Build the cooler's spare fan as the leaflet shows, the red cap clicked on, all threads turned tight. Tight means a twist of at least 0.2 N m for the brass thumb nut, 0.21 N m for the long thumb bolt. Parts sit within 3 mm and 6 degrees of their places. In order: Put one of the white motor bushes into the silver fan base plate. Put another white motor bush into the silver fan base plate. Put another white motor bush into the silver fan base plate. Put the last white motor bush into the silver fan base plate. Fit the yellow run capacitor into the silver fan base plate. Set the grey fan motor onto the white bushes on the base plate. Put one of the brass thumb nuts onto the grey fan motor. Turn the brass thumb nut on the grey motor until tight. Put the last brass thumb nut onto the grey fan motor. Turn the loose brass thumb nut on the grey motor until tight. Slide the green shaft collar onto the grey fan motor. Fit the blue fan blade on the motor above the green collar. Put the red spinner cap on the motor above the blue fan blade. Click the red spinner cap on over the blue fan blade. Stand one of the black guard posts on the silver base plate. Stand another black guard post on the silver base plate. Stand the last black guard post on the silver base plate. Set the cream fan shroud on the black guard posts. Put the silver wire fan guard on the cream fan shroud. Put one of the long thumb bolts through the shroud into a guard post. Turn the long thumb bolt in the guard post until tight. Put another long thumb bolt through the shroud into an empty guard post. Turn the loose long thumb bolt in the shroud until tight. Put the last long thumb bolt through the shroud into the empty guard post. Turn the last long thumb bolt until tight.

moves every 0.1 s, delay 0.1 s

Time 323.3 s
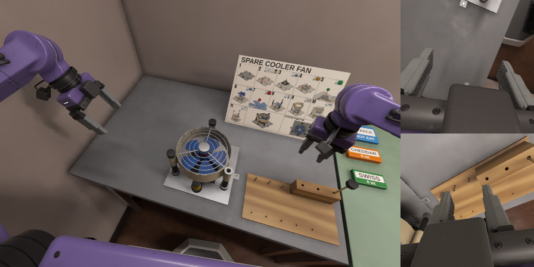C554 R584625314500600500585500447043e628565246 L429606334538593496489500401094e368568263 E508554

R553500462499482499500
R550502465499485499500
R545504469499488499500
R534508477499492500500
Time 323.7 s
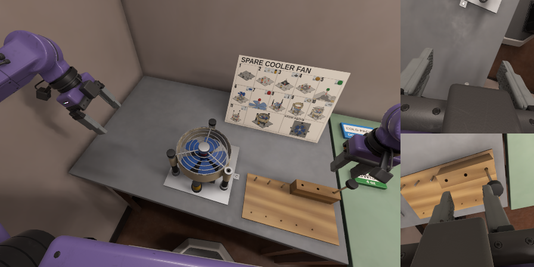C554 R602626301500600501594500466043e632574225 L429606334538593496489500401094e368568263 E508554

R522510485500495499500
R511509493
hold
R501501500499500500500
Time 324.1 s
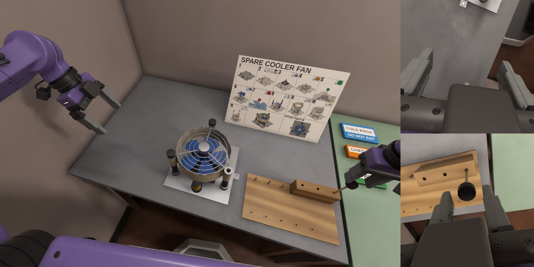C554 R610629296500600501596500472043e631580215 L429606334538593496489500401094e368568263 E508554

hold
hold
R499506499501500499500
R498512498502500498500
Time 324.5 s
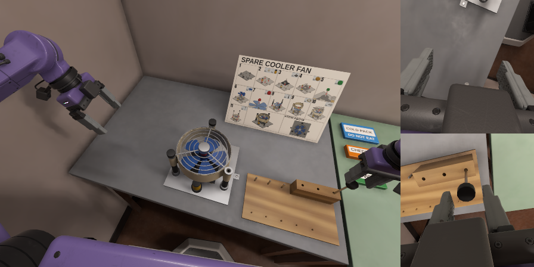C554 R610629296500600500596500472043e631580215 L429606334538593496489500401094e368568263 E508554

R497515498
R498513498
R499508499501500500500
R500504500
